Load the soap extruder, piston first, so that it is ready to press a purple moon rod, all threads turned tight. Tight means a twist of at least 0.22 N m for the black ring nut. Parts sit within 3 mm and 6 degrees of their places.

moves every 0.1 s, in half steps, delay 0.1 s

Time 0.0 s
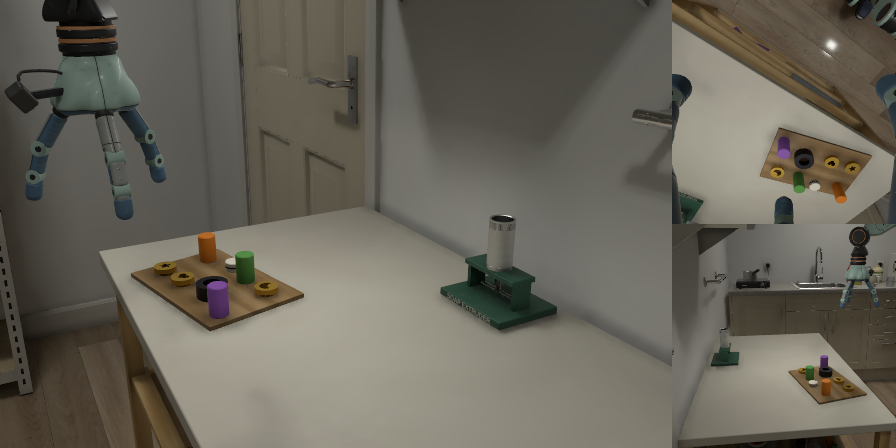C519 R433551435499600500451500587142t500418647i571541647m429541647e355452435

hold
R500494500
R500482500e500482500
R502466500e502464500
R504454502e500452500
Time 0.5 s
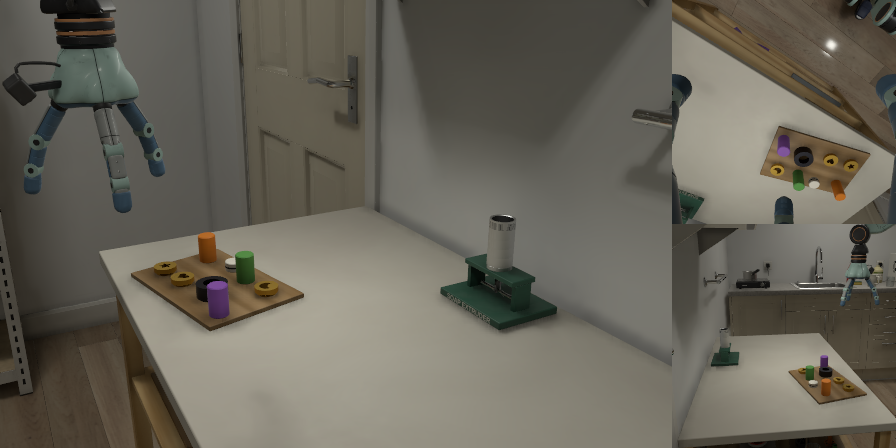C519 R433546435500600500450500587142t500418647i571541647m429541647e355448434

R502446502500500500500e498452500
R500448500e498452498
R502454500e502452498
R502458500e504452498
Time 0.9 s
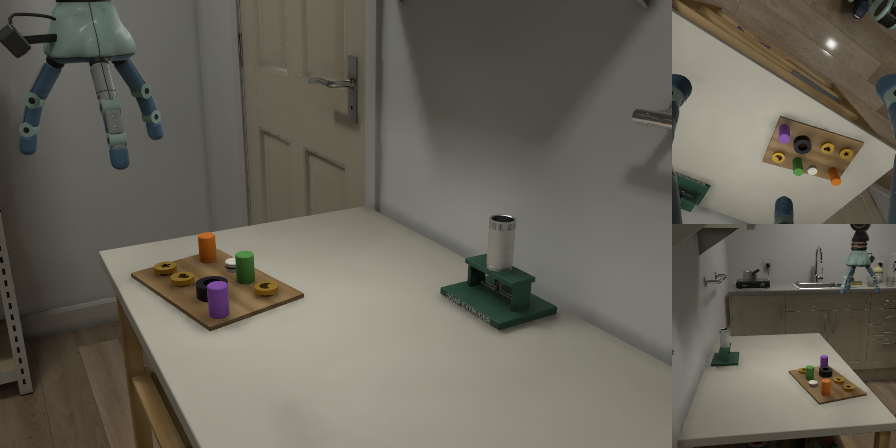C519 R433536435500600500450500587142t500418647i571541647m429541647e354440434

R502462502500500500500e504452498
R500464500e504452498
R498466500e506452498
R498478498e510454498
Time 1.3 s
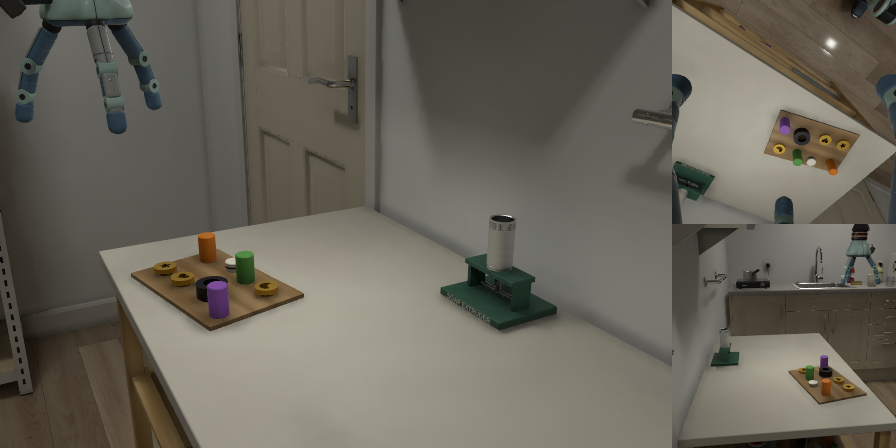C519 R434527435500600500450500587142t500418647i571541647m429541647e355427434

R498498498e510474498
hold
R494504498
R492492498500500500500
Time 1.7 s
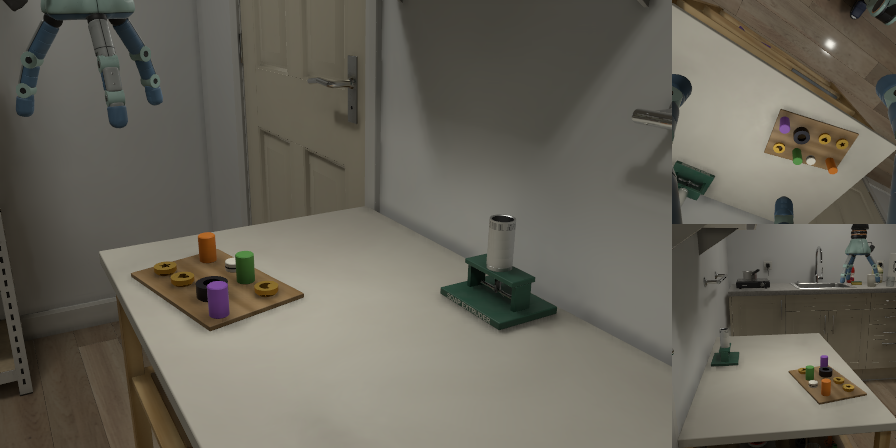C519 R434527435499600500450500587142t500418647i571541647m429541647e357423434

R500494500
hold
B502498500
B504494500
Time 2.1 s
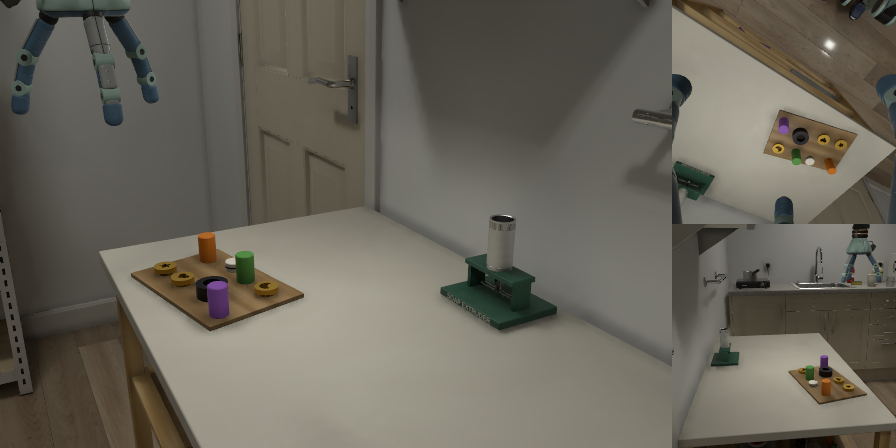C519 R433527435499600500450500587142t500418647i571541647m429541647e357423434

B506489500
B509485500
B512481501
R502500500 B514478501
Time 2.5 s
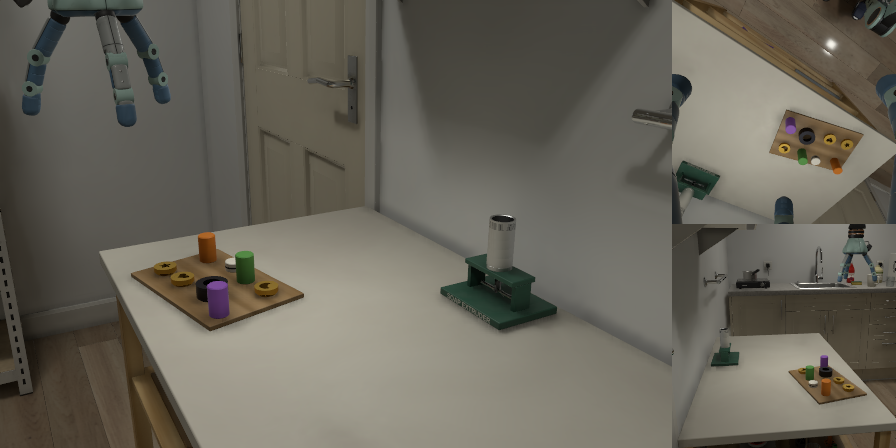C519 R438526432500600500450500587142t500418647i571541647m429541647e361423431

B516474501
B518471500
B520469501
B521467501
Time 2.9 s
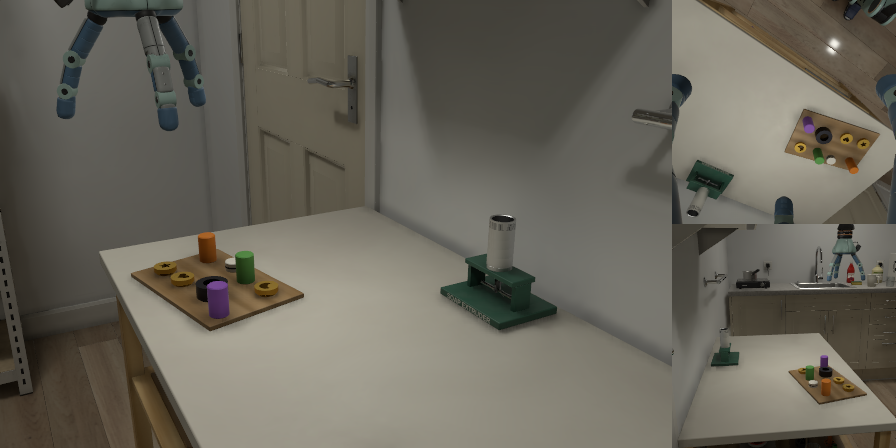C519 R453526425500600500450500587142t500418647i571541647m429541647e376423423

B522465501
B523463501
B523463501
B523463501
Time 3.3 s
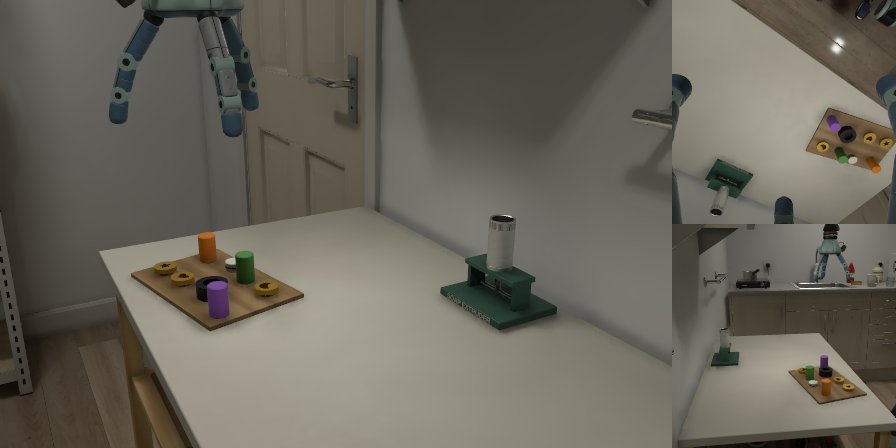C519 R469526416499600500450500587142t500418647i571541647m429541647e393423415

B523463501
B523463501
B522465500
B522466500
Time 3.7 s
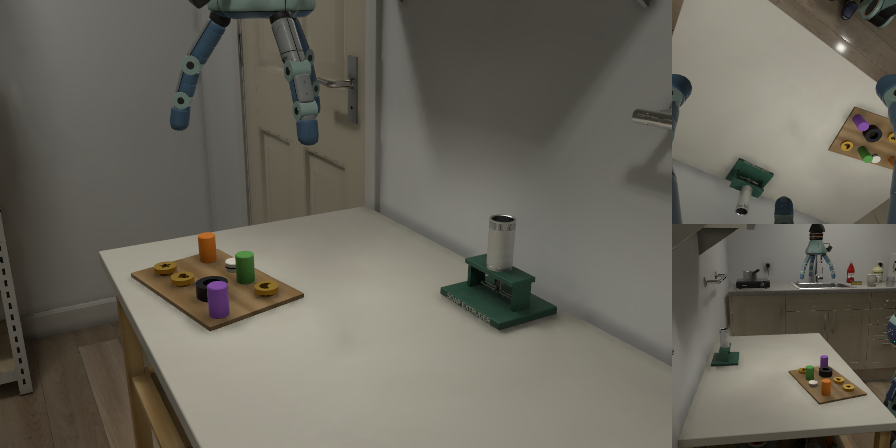C519 R486526408499600500450500586142t500418647i571541647m429541647e410423406

B520468501
B518471501
B516474501
B514478500
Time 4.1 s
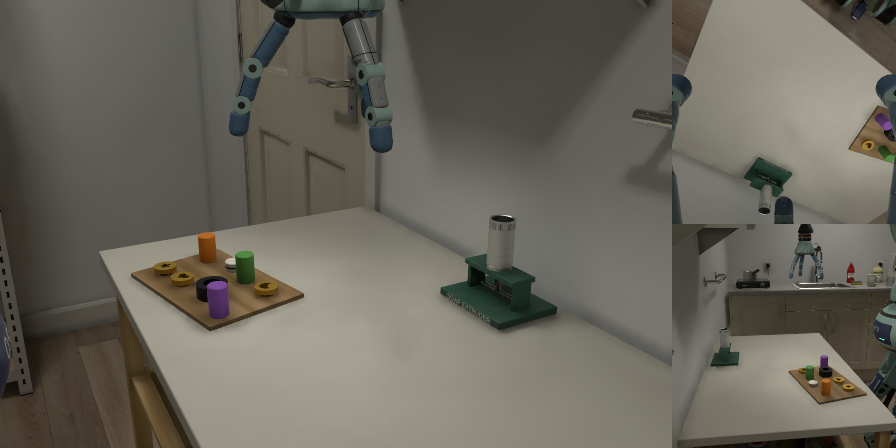C519 R499526401499600500450500586142t500418647i571541647m429541647e420423400

B512481500
B509485500
B507489501
B504493501
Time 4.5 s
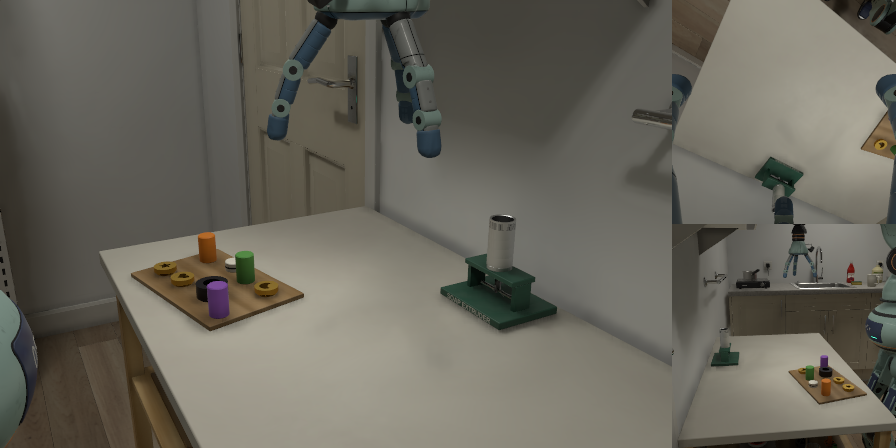C519 R507526397499600500450499586142t500418647i571541647m429541647e429423396

hold
hold
hold
hold
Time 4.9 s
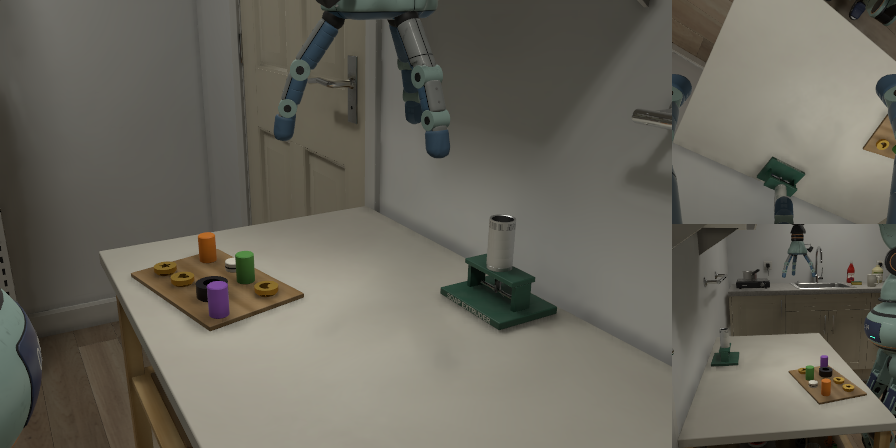C519 R507526397499600500449500586142t500418647i571541647m429541647e431423395

hold
R508508510500502500500t500505500i495497500m505497500
R513518524500506498500t500512500i490494500m510494500
R523530541502510498500i490494500m510494500
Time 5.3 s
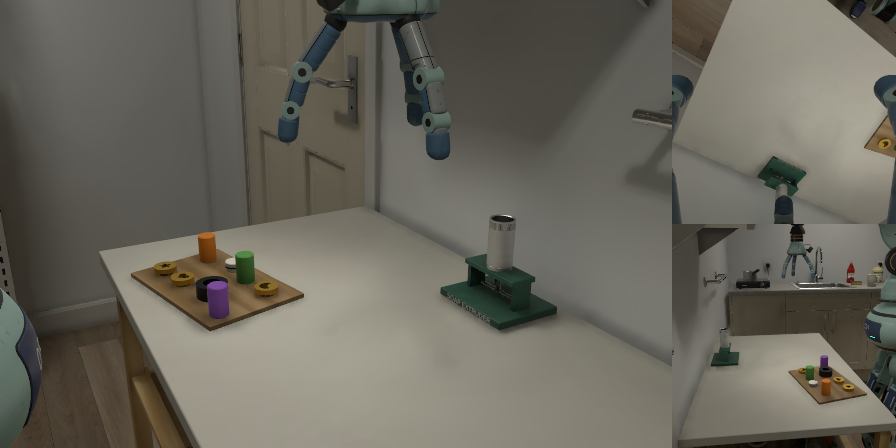C519 R509527398500600500451500587141t500421647i568539647m432539647e432424395

R532540555502514496500t500509499i491495499m509495499
R544550570504516496500t500506500i491495500m509495500
R549556580504518494500t500506500i490495500m510495500
R551558586504520494500t500506500i490494500m510494500
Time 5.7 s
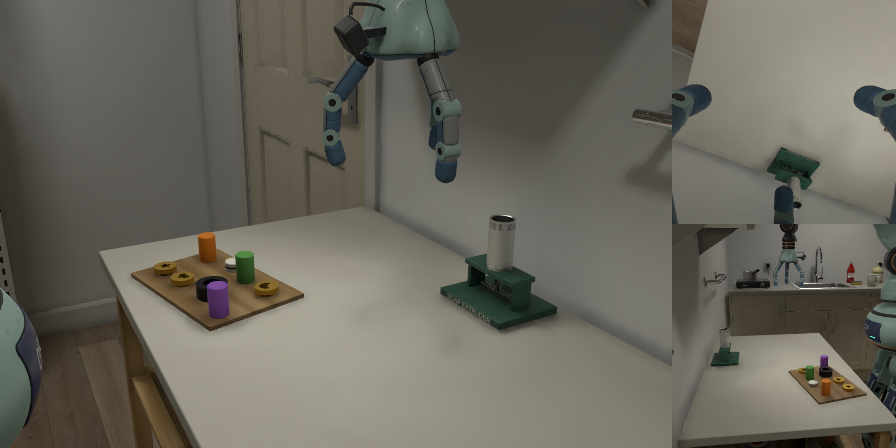C519 R517537411502600502460499592114t500433647i555532647m445532647e440428399

R551556590504522494500t500507500i490494500m510494500
R553554590506522494500t500507500i490494500m510494500
R553554590506520494500t500508500i490494500m510494500
R555554592506520494500t500508500i490494500m510494500
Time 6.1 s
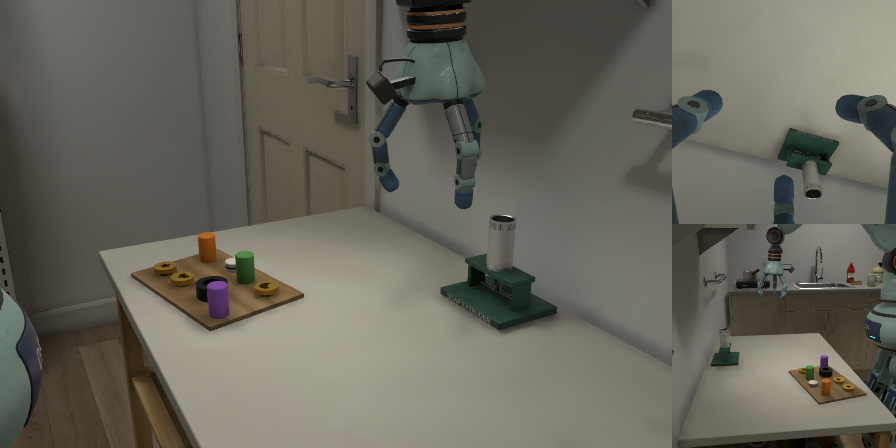C519 R528549431506600504476498597090t500442647i543525647m457525647e453438408

R555552592506520494500t500509500i490494500m510494500
R555548592506520494500t500509500i490494500m510495500
R557546592506522494500t500511500i495497500m505497500
R557542594506522494500t500512500i496498500m504498500
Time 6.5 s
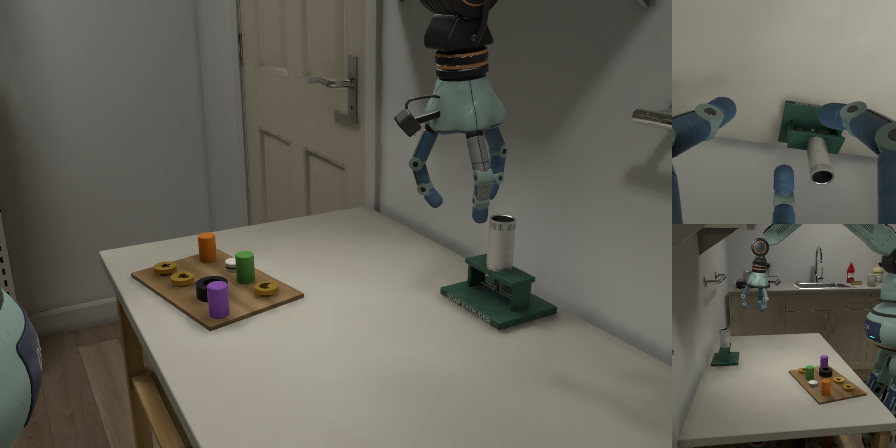C519 R540560451510599506491495599065t500453647i532518647m468519647e464452418

R555538592506518494500t500512500
R551532586506512494500t500505499i490494497m510494497
R545526578504508496500t500504500i499500500m501499500
R538516563
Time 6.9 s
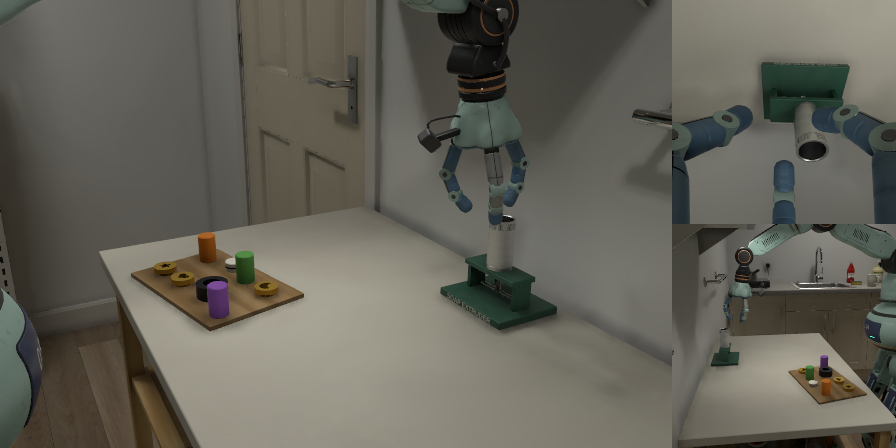C519 R552568470514599508502492600048t500464646i526515646m474515646e471470428

R532512551
R525508535
R515506525i501500500m499501500
hold
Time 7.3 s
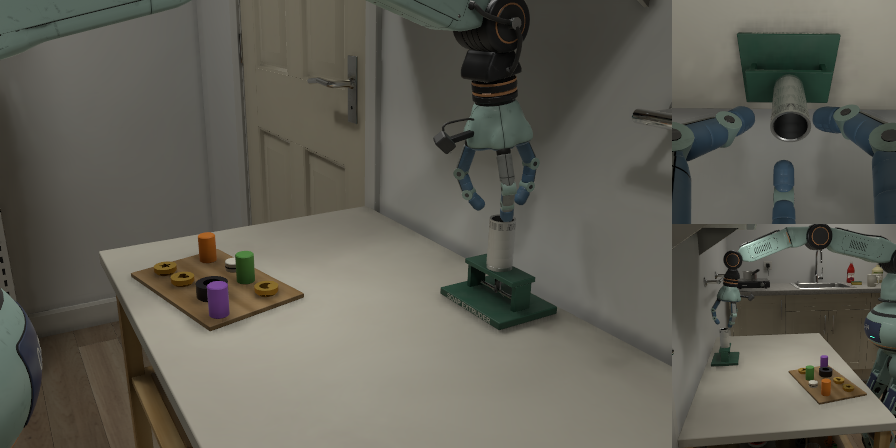C519 R559571481514599508503492600051t500466647i529517647m471517647e476489435

R502500502
hold
hold
R504514504
R506528506502500498500
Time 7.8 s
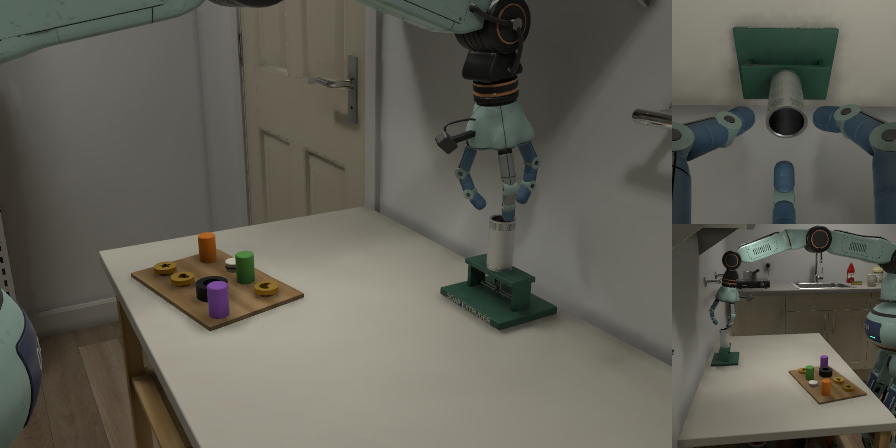C519 R559571481515599508503491600052t500466647i529517647m471517647e476491435

R504542504
R500546500
R500550500
R500548500
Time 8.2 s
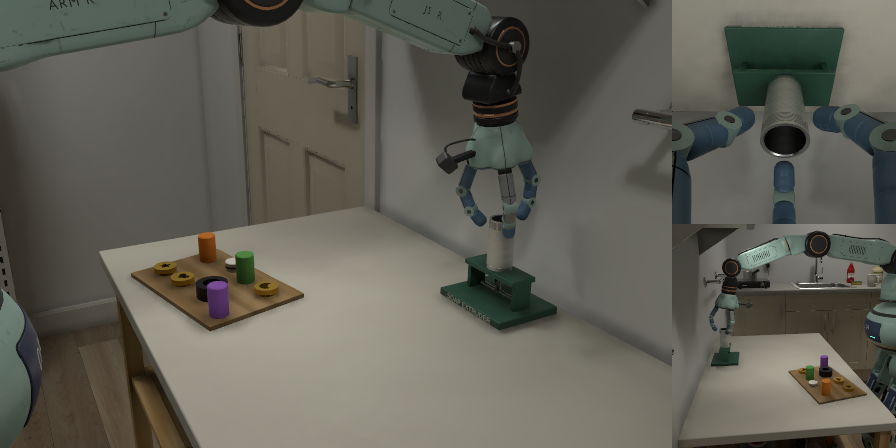C519 R559580482515598509503491600052t500466647i529517647m471517647e477497436

R500548500
R500544500
R500536500
R500526500
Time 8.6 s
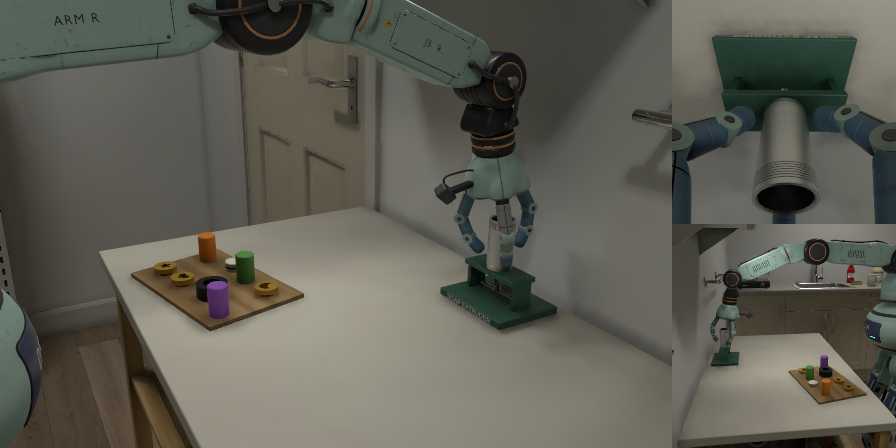C519 R560589482515598509503491600052t500466647i529517647m471517647e477502436

R500512500
R500504500
hold
hold
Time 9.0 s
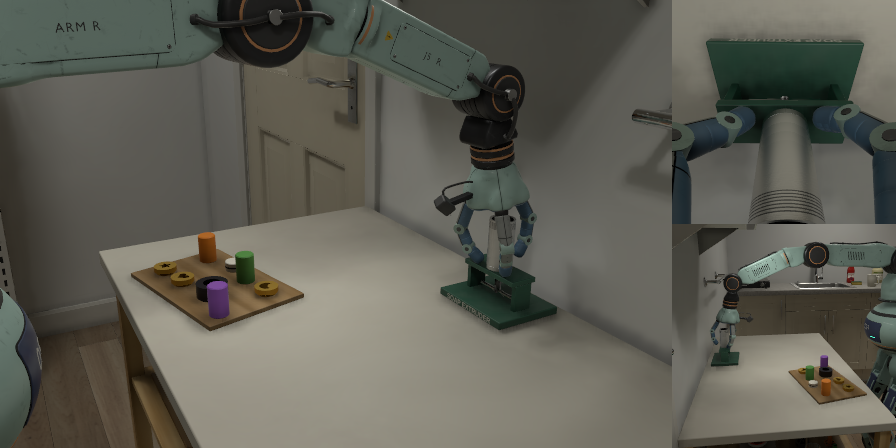C519 R560592482515598509503491600051t500466647i529517647m471517647e478505436

Rt500505500i496497500m505497500
hold
Rt500505500i496498500
R500504500t500505500i496498500m505497500
Rt500505500i496498500m505497500
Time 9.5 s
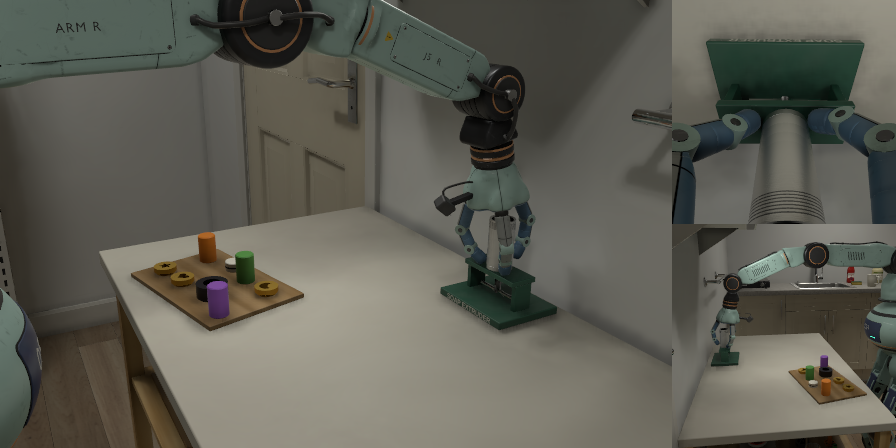C519 R560592482515598509503491600042t500471646i525514647m475514647e478505436

Rt500505500i496498500
Rt500505500i499500500m505497500
Rt500505498i493496497m507496497
Rt500514493i481489490m520489489
Rt500523488i470482481m530483480
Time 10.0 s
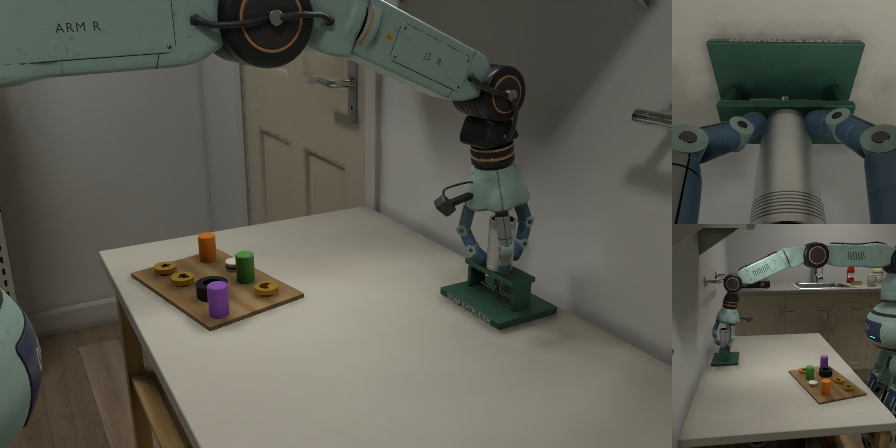C519 R560593482515598509503491600033t500476646i522513646m479512647e478505436

R498500500t500525487i468481480m532482478
R492494496i469482480
R486492494
R478492489t500523488
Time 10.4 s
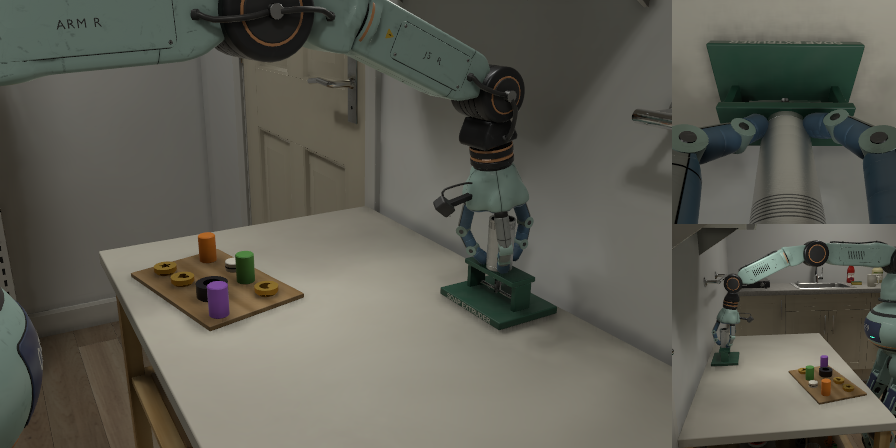C519 R559593482515598509503491599031t500478645i521513645m479511646e478503436

R473494485
R469496483
R469498483
R473494485i472480481m534484477
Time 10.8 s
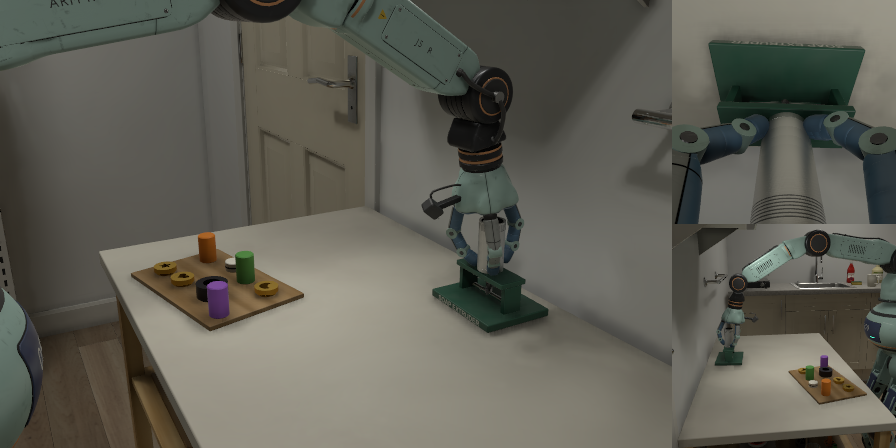C519 R554592479516598509503490599031t500479645i520514645m478511647e476493435

R478494487m535483476
R484502489m534484478
R488506494
hold
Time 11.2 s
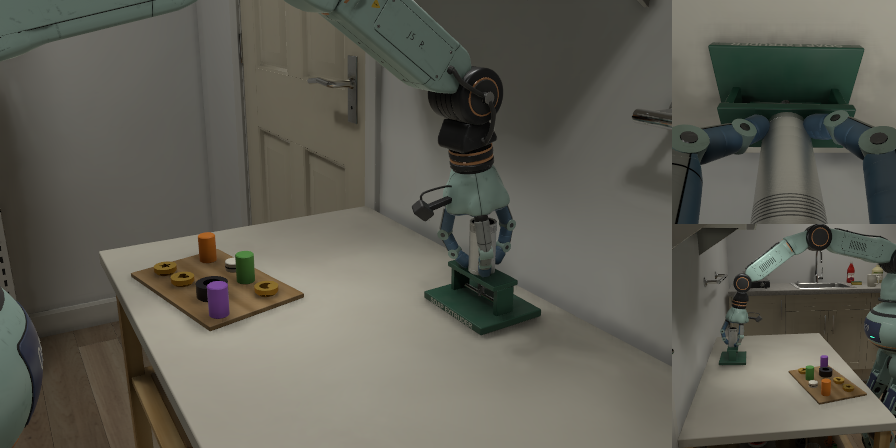C519 R551593478516598509503490599031t500479645i520514645m478512647e475488435

hold
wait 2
R492496496
R490494494t500521489m535483477
R486494492
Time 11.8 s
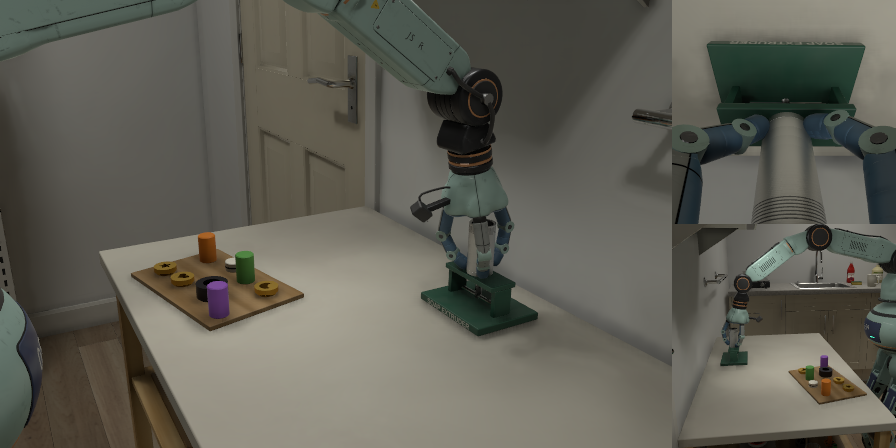C519 R551593477515598509503490599031t500479645i520513645m478512647e475487435

R486494492
R490498494
R494502496
hold
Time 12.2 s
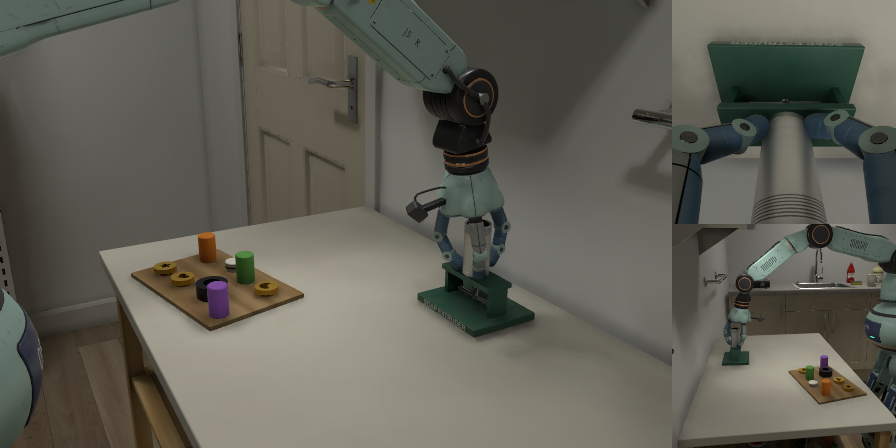C519 R549593476516598509503490599031t500479645i521513646m479512647e475485435

hold
R500500500
Rm535484476
hold
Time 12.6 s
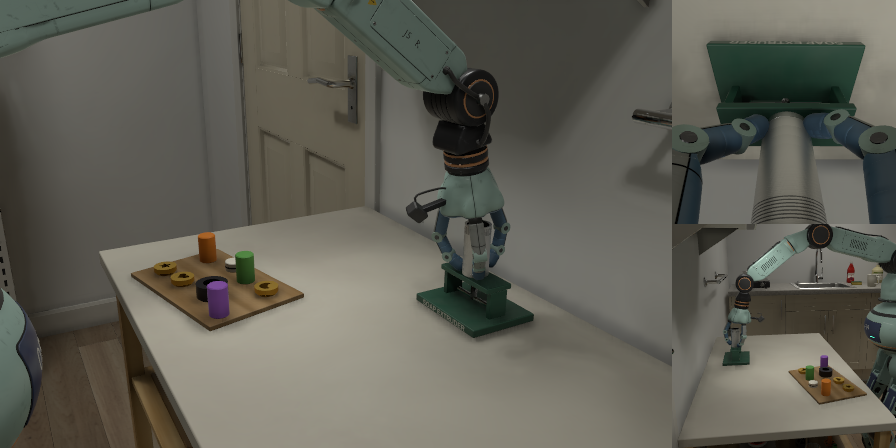C519 R549593476515598509503490599031t500479645i521513646m479512647e475486435

hold
hold
hold
hold
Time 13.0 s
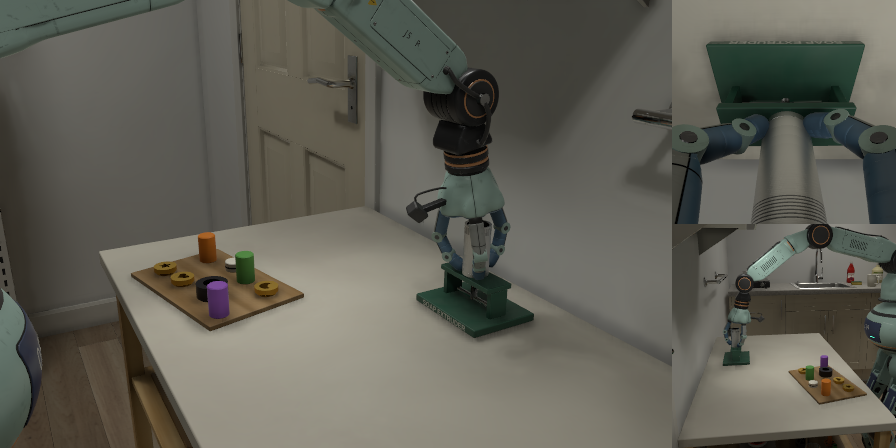C519 R549593476515598509503491599031t500479645i521513646m479512646e475486435

hold
R498500500500502500500t500515493i478487488m526488485
R496502498500504500500t500505498i493496498m508496497
R494502498500500498500t500499500i501501500m499500500
R496498498500496498500t500497500i503501500m497501500
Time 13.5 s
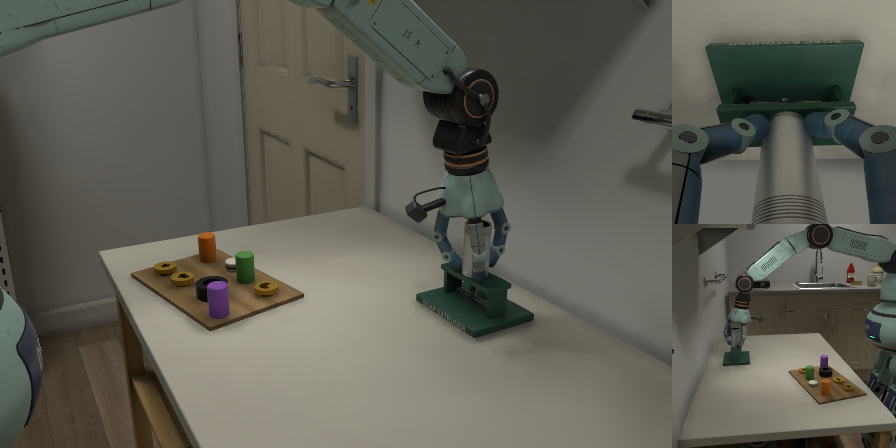C519 R549593476515598509505490599033t500478645i522514646m478513647e475486435

R498484500t500494500i505502500m496502500
R498464500t500490500i508503500m494504499
R500438500t500492501i505502501m494503499
R498418502t500495501m497502500
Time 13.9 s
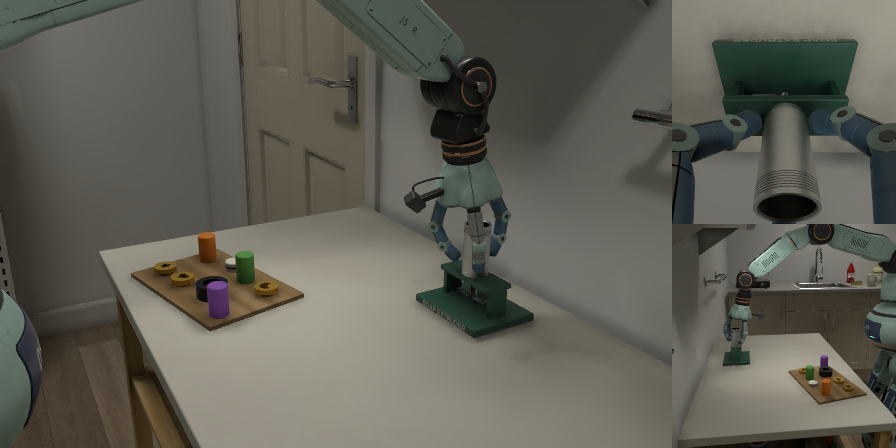C519 R549587476516598509503490599046t500470645i527516646m473516647e474482434

R480400507m499500500
R457398519500498500500
R429414532498486500500
R406434541494472502500
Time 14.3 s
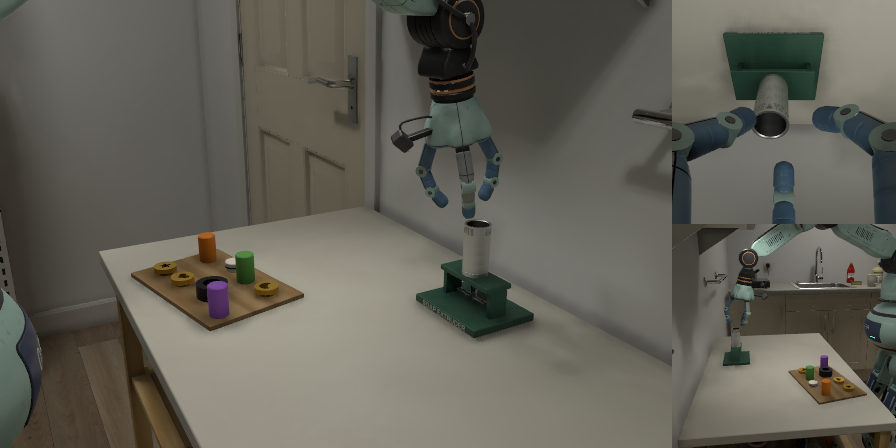C519 R542566479516598510501490600051t500467646i529517647m470517647e468467433

R392456546492462502500
R388474548492456502500
R384488552494452502500
R386500552494452502500
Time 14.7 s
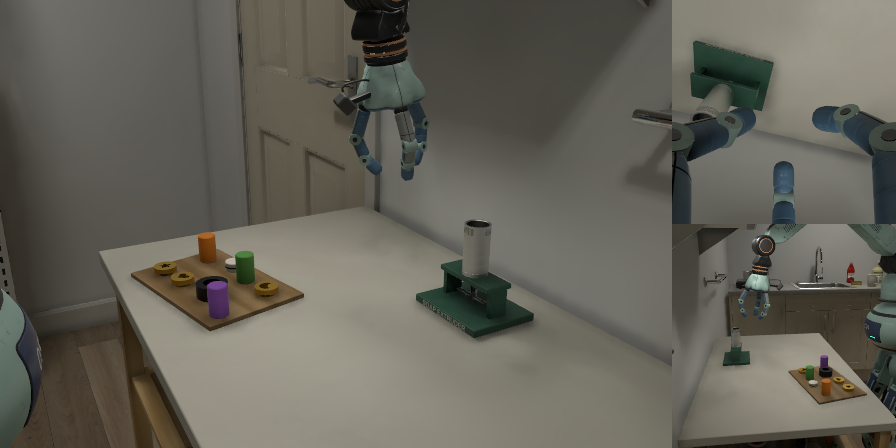C519 R515558490513599509467496594051t500467646i529517647m470517647e451450436

R386510550492452504500
R388518548492454504500
R386528550492454504500
R388536548492454504500
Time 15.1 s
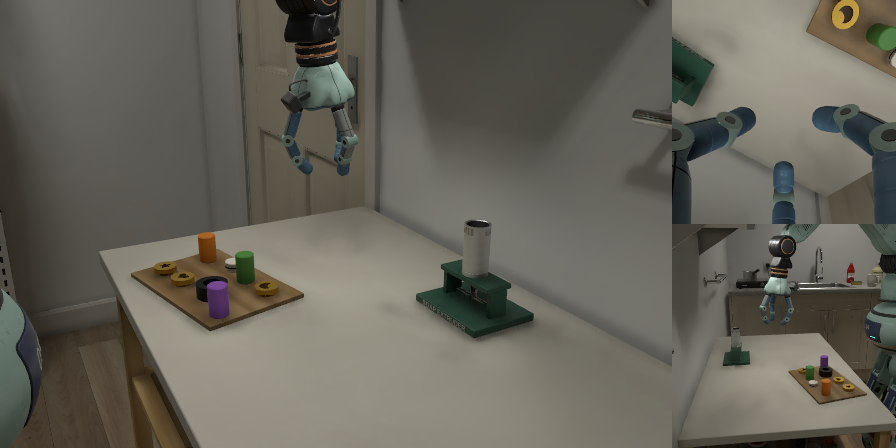C519 R493560500509599507440500580051t500467646i529517647m470517647e444447441

R392548546492452506500
R398560544492452506500
R408572541492454508500
R417582537494456508500
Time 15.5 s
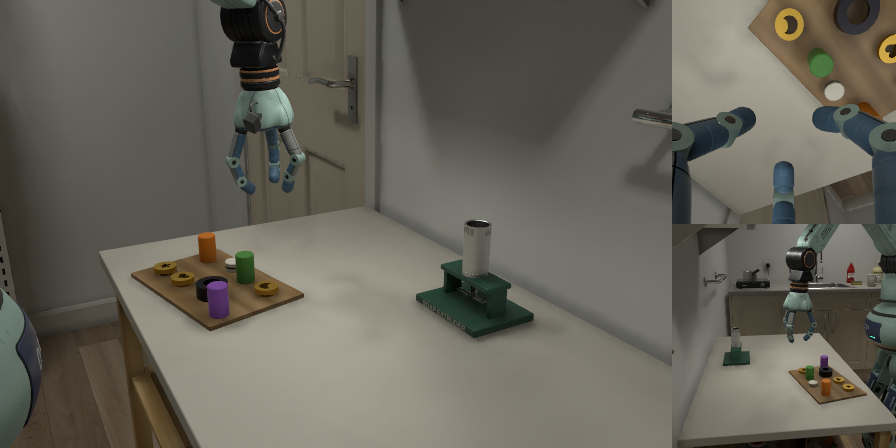C519 R468574511503600502413501549051t500467646i529517647m470517647e435453453

R435588530496468506500
R453588520498482502500
R472578513
R484566505
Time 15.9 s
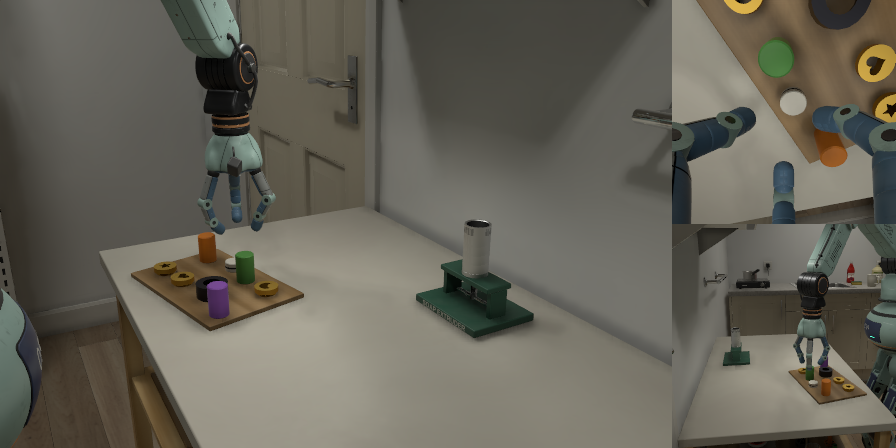C519 R457591516500600500406501534051t500467646i529517647m470517647e433462462

R494546502
R498532502
R500516500
hold
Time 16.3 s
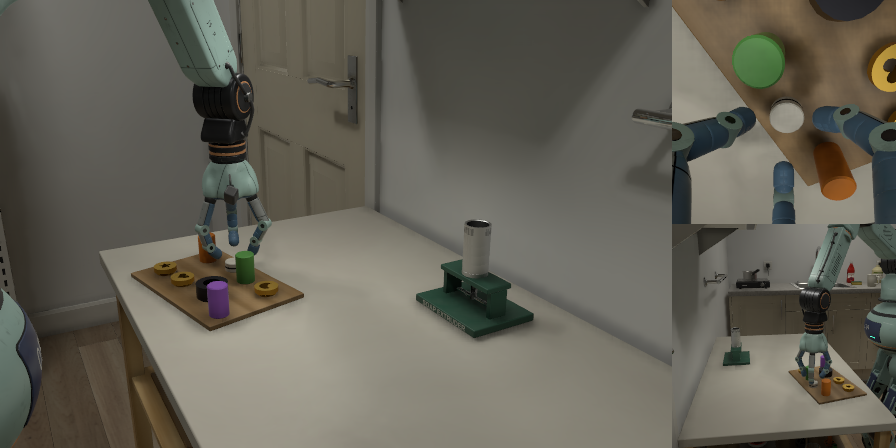C519 R456600516500600500406500535051t500467646i529517647m470517647e434470466

hold
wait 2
R498502498
R498506496
R498508494
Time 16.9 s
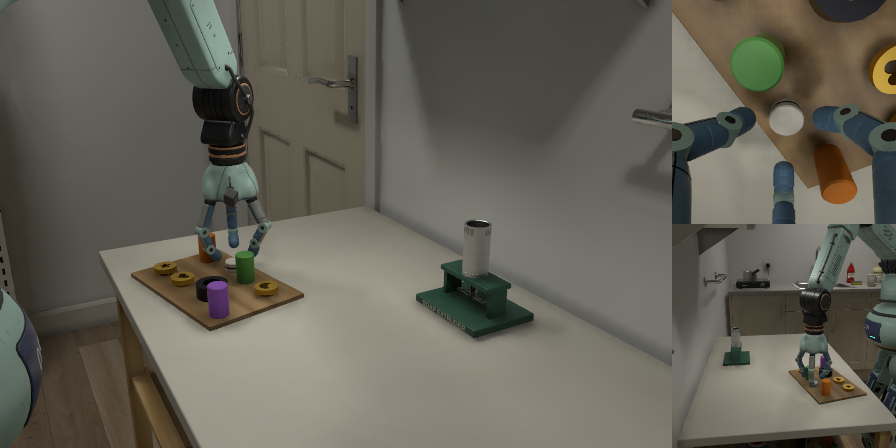C519 R456601516500600500406500535051t500467646i529517647m470517647e434470466

R500510494
R500510498
R500510500
R500508500
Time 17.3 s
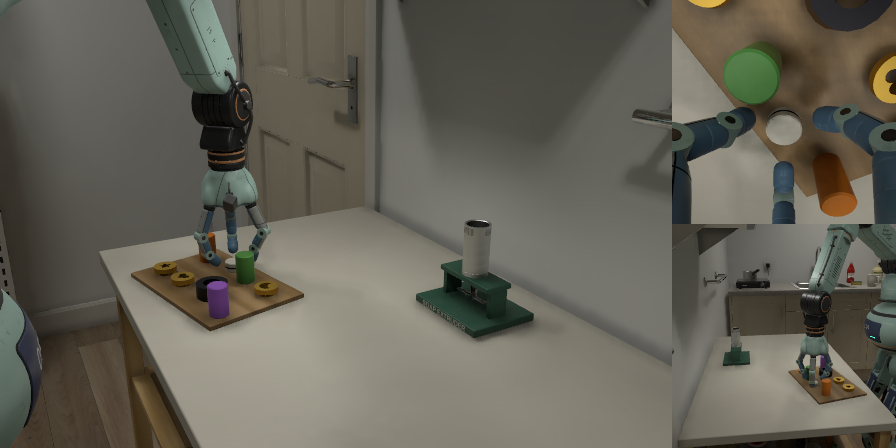C519 R455603515500600500406500535051t500467646i529517647m470517647e435471466

R500508500
R500510500
R500510500
R500506498
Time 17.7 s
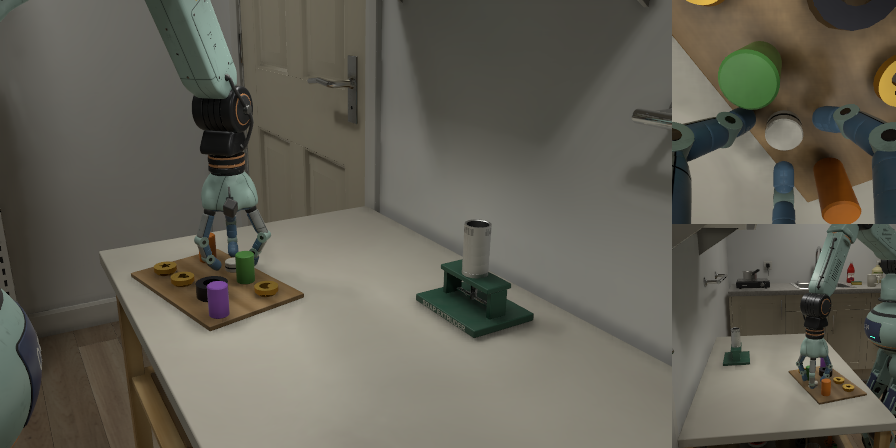C519 R455605515500600500406500535051t500467646i529517647m470517647e435473467

hold
R500500500
hold
Rt500505500i495497500m505497500
Rt500511500i489494500m510494500
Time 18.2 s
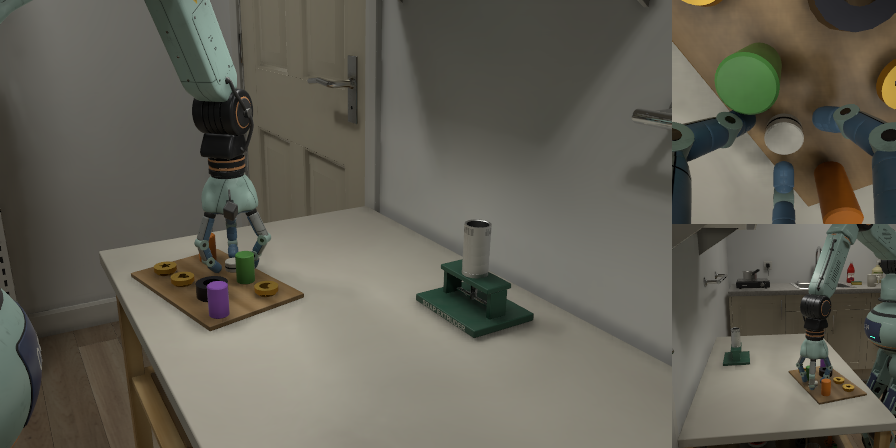C519 R455605515500600500406500535051t500467646i529516647m470517647e435473467

Rt500511500i489494500m510494500
Rt500510500i491495500m510494500
Rt500503499i495497498m505497498
Rt500507497i490494495m509495496
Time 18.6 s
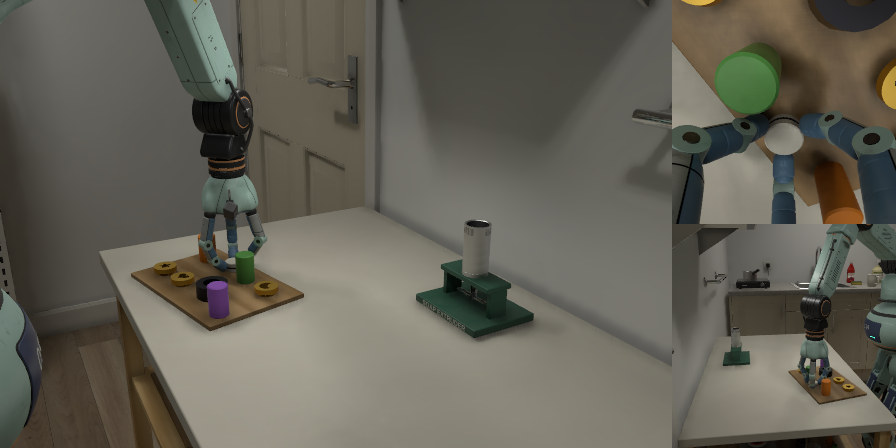C519 R455605515500600500406500535028t500478647i519511647m481511647e435473467

R500498500t500508496i488493493m511494494
R500484500t500509496m510495495
R504464498
R516442493m510495495
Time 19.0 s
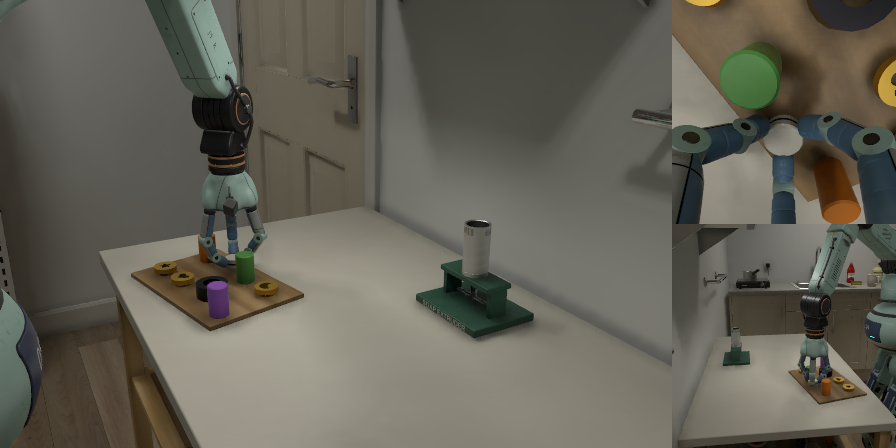C519 R456602515500600500406500535025t500479646i517510646m482510646e435470466

R530426489
R553418478t500509496i489493494m511494495
R577416471500502502500i489492494
R595428463500504502500i488492494
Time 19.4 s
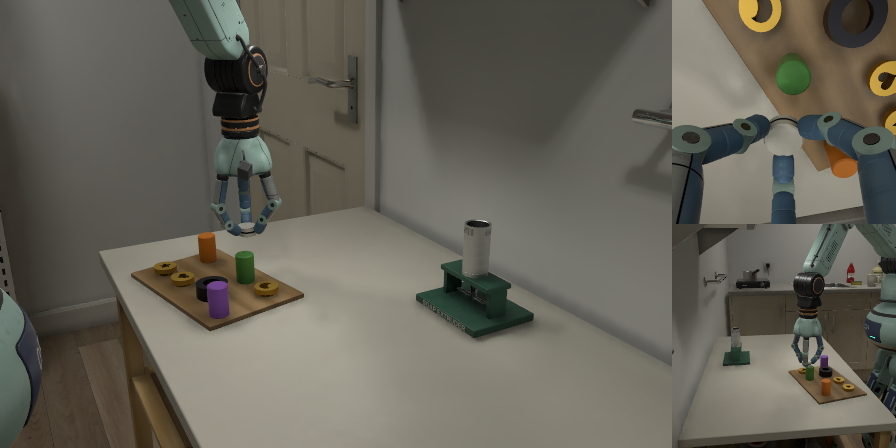C519 R464587511500600501406500535025t500479646i517510646m482510646e436462460

R603442460498504500500t500511495i487491493m513493494
R608452458498504500500i486491492m514493493
R610462458498504500500
R614470456500506498500
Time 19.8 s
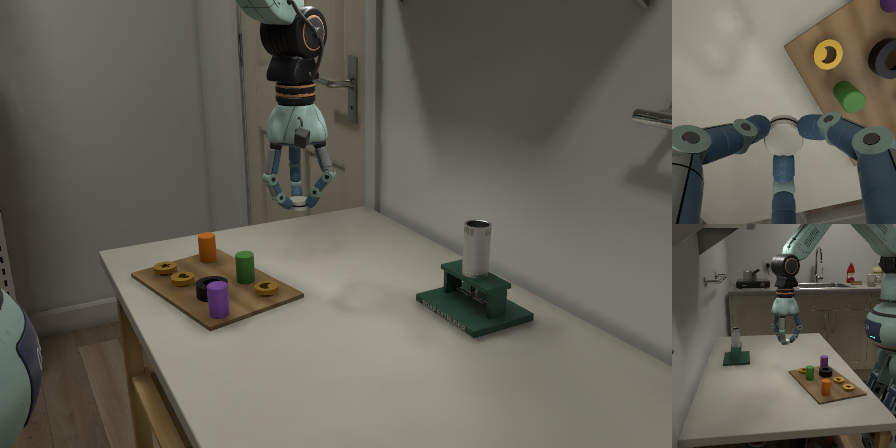C519 R487574502499600500407499538025t500479646i518510646m482510645e444457450

R614476454500506498500
R616480454
R616484454500504500500
R618490454
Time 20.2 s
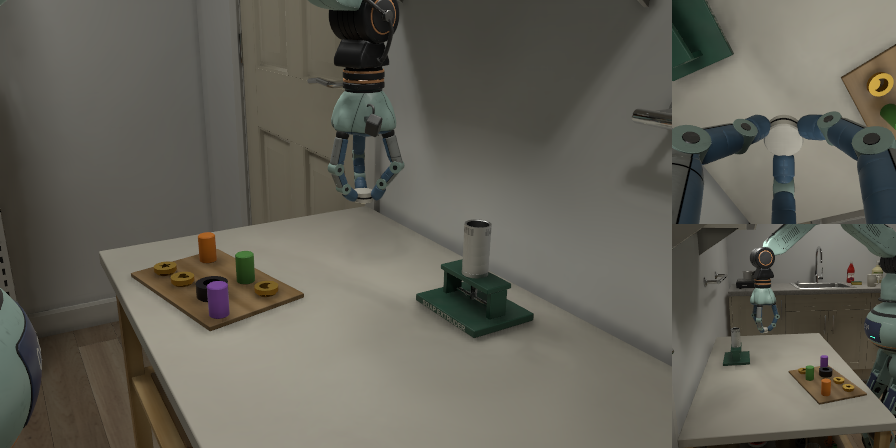C519 R516568491499600500409499542025t500479646i517510646m482510645e458463442

R614494454500504498500
R606496458498504498500
R595498463
R579502469500502498500
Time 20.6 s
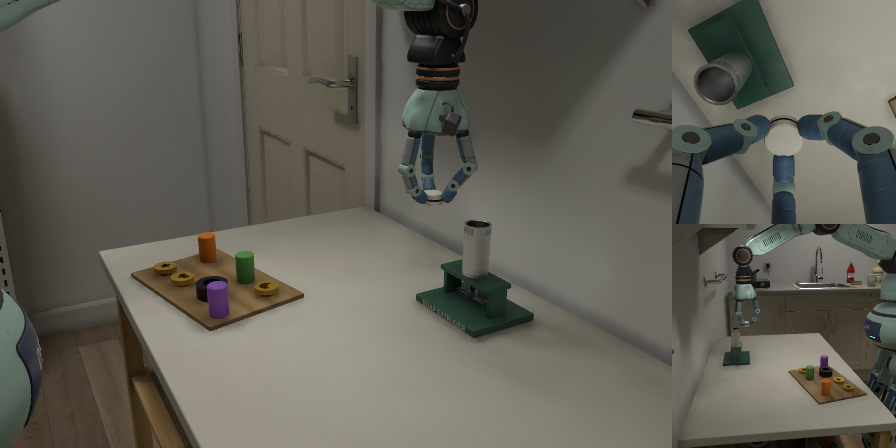C519 R536567482499600500410499543025t500479646i517510646m482510645e467473438

R563502476
R547502484
R528504489
R514502494
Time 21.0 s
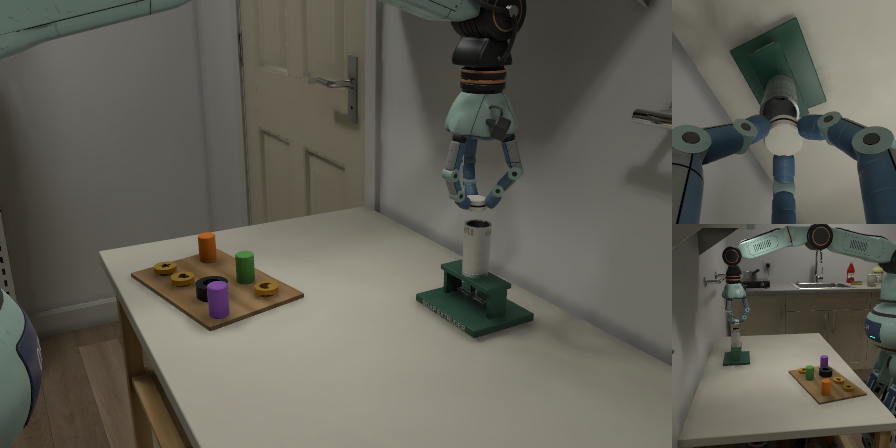C519 R549568478500600500410500544025t500479646i517510646m482510645e475487436

hold
Rt500512495i487490493m513492494
hold
R500502502
R498508500500500498500
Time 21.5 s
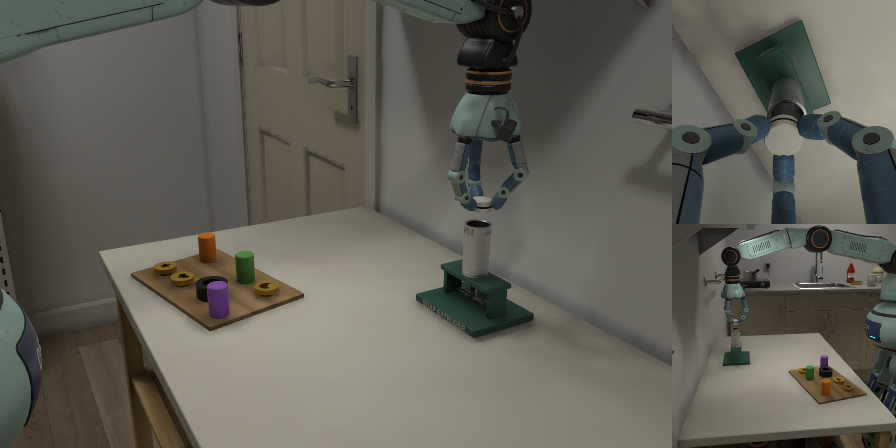C519 R550568477500600500410500544025t500479646i518510646m482510646e476489435

R496514500500500496500
R496514500500500496500
R496514498
R498514498
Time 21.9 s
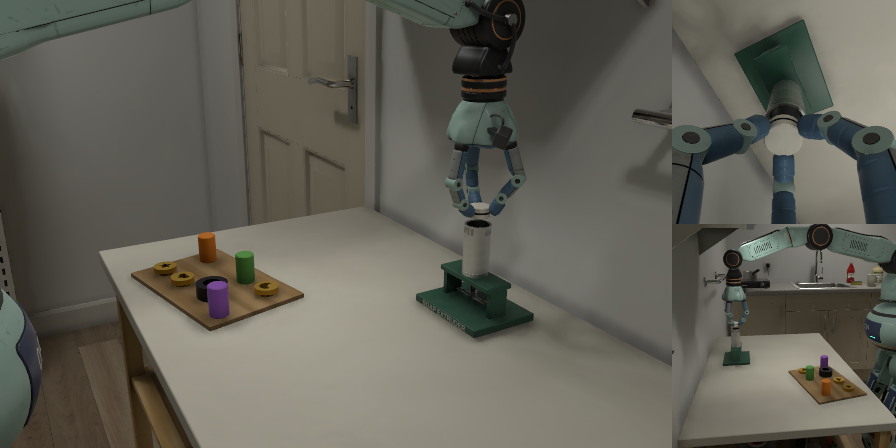C519 R549571477502600500410502544025t500479646i518510646m482510646e475487435

R500512500
R500512500
R500512500
hold
